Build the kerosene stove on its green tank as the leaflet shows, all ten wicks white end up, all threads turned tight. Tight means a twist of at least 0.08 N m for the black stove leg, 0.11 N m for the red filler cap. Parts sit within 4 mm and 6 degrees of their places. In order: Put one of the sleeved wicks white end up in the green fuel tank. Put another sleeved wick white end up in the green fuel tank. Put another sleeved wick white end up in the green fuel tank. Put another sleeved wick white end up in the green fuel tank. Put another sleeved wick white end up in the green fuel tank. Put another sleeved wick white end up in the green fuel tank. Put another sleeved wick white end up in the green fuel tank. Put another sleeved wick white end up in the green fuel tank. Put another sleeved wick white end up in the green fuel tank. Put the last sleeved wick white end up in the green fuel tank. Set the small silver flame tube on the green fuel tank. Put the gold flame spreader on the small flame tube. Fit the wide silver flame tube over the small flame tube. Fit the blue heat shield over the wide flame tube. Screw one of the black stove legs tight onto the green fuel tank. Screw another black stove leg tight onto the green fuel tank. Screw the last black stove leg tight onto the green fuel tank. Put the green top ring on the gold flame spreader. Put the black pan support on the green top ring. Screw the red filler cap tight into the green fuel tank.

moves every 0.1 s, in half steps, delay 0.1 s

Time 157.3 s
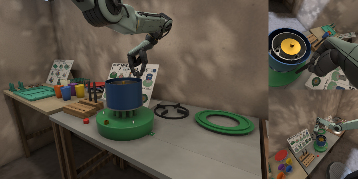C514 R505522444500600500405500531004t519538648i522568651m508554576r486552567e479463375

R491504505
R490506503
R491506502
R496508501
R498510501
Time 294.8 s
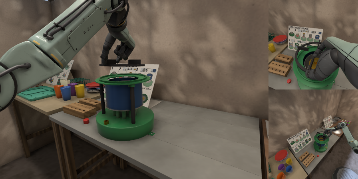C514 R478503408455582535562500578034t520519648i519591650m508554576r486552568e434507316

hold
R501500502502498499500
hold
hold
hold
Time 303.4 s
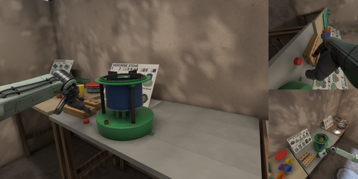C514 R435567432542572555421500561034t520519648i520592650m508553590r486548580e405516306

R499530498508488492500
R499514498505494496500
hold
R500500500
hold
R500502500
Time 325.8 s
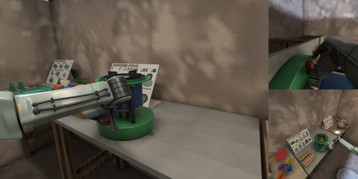C514 R467565401515567572402500521023t518525649i520582650m508553590r486549579e421514304

R507500480
R512498486t504509499
R510498493500500500500
R504500498t503505499
hold
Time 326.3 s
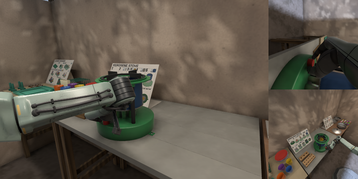C514 R469564398515567573402500520016t520532648i520583650m508553590r486549579e422514303

Rt501501500
Rt500500501i500499500
Rt499498500i500496500
hold
Ri500496500
Rt500499500i501495500
hold
Rt500503500
Rt501512498i502489497m500500497r500500498
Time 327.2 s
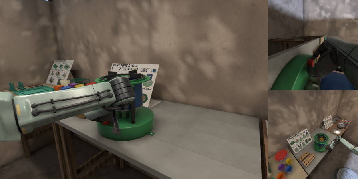C514 R469564398515567573402500520015t520531648i521578650m508553590r486549579e422514303

Rt502520495i503481494m500499496r500500496
Rt502521494i503479492
R500500500500502500500t501522494i503477492m500500496r500500497
R498500501500514500500m500500496r500500497
R496500502500528500500t502521494m500500496r500500497
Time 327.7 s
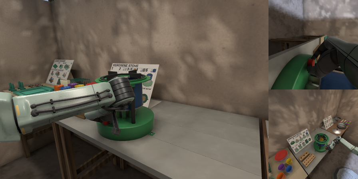C514 R469564398517567572403500523011t520534648i521576650m508552584r486549575e422514303

R496500502502532499500m500500496r500501497
R497500503502534499500t504522494m500500496r500501497
R497500503500534500500
R497500503500534500500m500500497r500501497
R497500503502536499500
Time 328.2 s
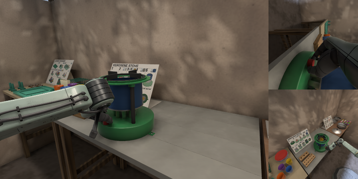C514 R468565398535568565412500548012t518533649i521576650m508552579r486550571e410518295

R497500503502536499500i504479493m500501498r500501498
R499500503502534499500
R499500503499534498500
R499500503499536498500t506523493i502479493m500501499r500501499
R497500503502536499500
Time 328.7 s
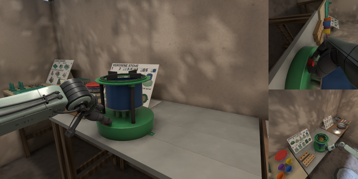C514 R468565399556568548435500576012t517533649i523575650m508553576r486551568e400519289

R496500502502534499500
R496498502499532498500
R500498500499522498500t509523493i503480494
hold
R501498497
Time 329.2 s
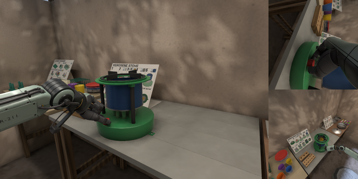C514 R468565399566567533455500590012t516533649i522575650m508554576r486552567e397519285

hold
Rt507518495i501485495
R501500497500500500500t502506499i500495499
Rt500499500i500501500
R503498497499498498500
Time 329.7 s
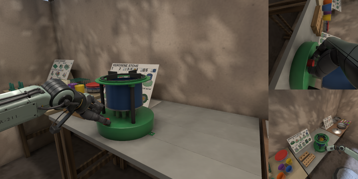C514 R468564399566567534455499589014t517532649i522575650m508554576r486552567e396519285

R503500497499494498500t500499500
R503502497500486500500i500500499
R503502497498478501500t500497500i500501500
R503502497498470501500t501496500i499505500m500499504r500498503
R504502494500466500500t502497500i498505500m500499507r500497507
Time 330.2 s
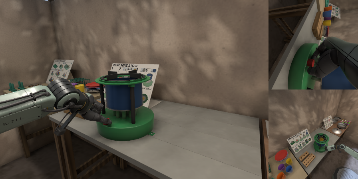C514 R468564398563567540446500584017t517530649i522579650m508554576r486552567e397519285

R504502494500466500500t502499500m500500507r500497508
R503500497500466500500m500500507r500498507
R504500498499466503500t501501500m500500507r500500505
R506500498499466503500m500499505r500500504
R506500498498464501500m499500503
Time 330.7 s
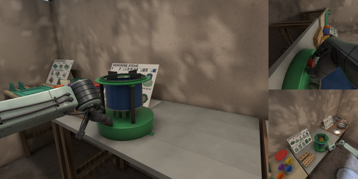C514 R468564398545567560420500560021t519528649i520584650m508553587r486548578e404519291

R506500498498468501500
R504500498500480500500m500500501
hold
hold
hold
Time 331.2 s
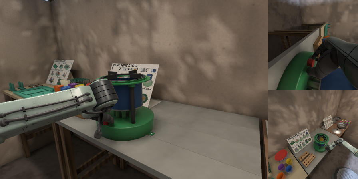C514 R469564398533566567410500543021t519528649i520584650m508552589r486548579e412517296

Rt500504500i500497500
Rt500506500i500496500
Ri500495500
Rt500505500i500495500
Rt500500499i500495500
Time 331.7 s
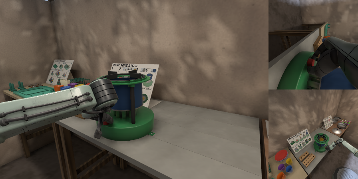C514 R469564398533567567410500544014t519533649i520580650m508552589r486548579e412517296

Rt500504499i500497499
Rt501513497i502489497m500500497r500500498
Rt502522494i503482494m500499496r500500496
R498500501498508501500t502524493i503479493
R494500502498522501500i503479493m500500496r500500496
R494498502498532501500m500500496r500500497
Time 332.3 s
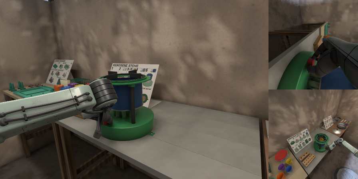C514 R469565398534567566411500546011t519535649i521578650m508552586r486548576e411517296

R494498502500534500500t504523493m500500496r500500497
R495498504502536499500m500500496r500501497
R495498504502536499500
R496498502500536500500m500500496r500501497
R496498502499536498500
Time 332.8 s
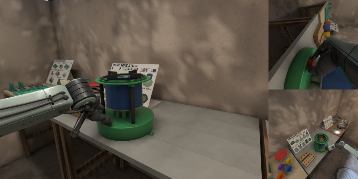C514 R468565399551568553428500569011t516534649i521576649m508552580r486549572e401519289

R496498502501536497500t509525492i503482495m500501497r500501497
R496498502501536497500
R496496502501528497500
R498496501502514499500t509525492m500501499r500501499
hold
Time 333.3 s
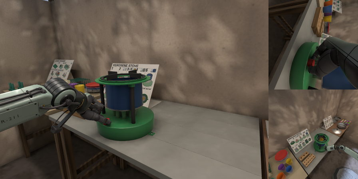C514 R468565399566568533454501589011t516534649i522576649m508553576r486550568e397519285

hold
hold
Rt510525492
hold
R501496497
hold
Rt510526492
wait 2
Rt505513497i500491498
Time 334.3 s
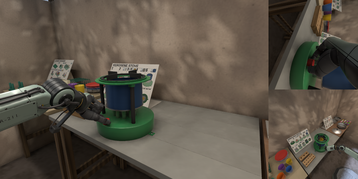C514 R468564399566568533455500589012t517534649i522576649m508554575r486551567e396519285

R502496499t499500500i500499500
Rt500499500i500501500
R502496499
R500496500t500499500
R499496498i500500499
R499482498t500495500i500504500m500500501r500500501
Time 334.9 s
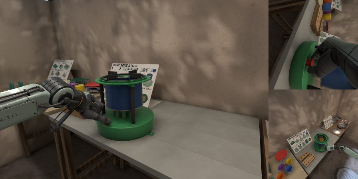C514 R468563399566567533456500590015t517532649i522579650m508554575r486551567e396519285

R497470497498500501500t501492500i498510500m500499506r500498506
R485466485496490506500t502490499i498513500m500498509r500497508
R471474469492480512500t502490499i498512500m500498509r500497508
R463488459490476517500t501492500i499508500m499500507r500499506
R458498457488472518500m499501505r500500504
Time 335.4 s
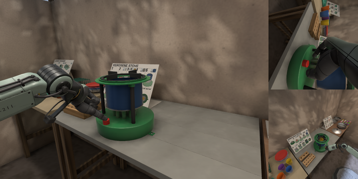C514 R465557395561571535449501586031t519521649i520592650m508552584r486548575e395519283

R458504457488472518500t500498500i500501500
R461506460486474517500r500500502
R470504470488478514500r500500501
R481504480492486508500
R492504491495494504500m500500501
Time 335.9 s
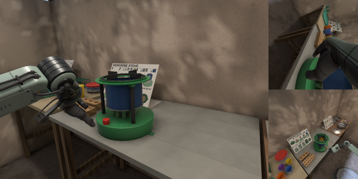C514 R453557385540583540430500572038t519517649i520596650m507553589r486548580e395519283

R497502497
hold
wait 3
R500502500
hold
R499502503
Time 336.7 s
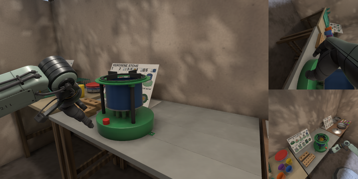C514 R452558383538584539428500570038t519517649i520596650m507553590r486548580e395519283

hold
R500500500
hold
hold
hold
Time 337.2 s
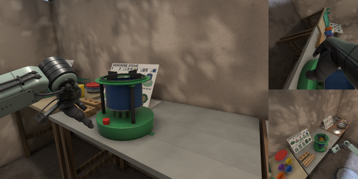C514 R452558384538584539428500570038t519517649i520596650m507553590r486548580e395519283

hold
hold
hold
hold
hold
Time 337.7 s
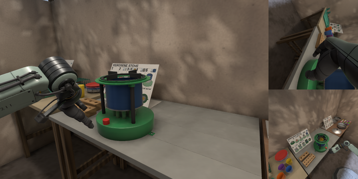C514 R452558384538584539428500570038t519517649i520596650m507553590r486548580e395519283

done
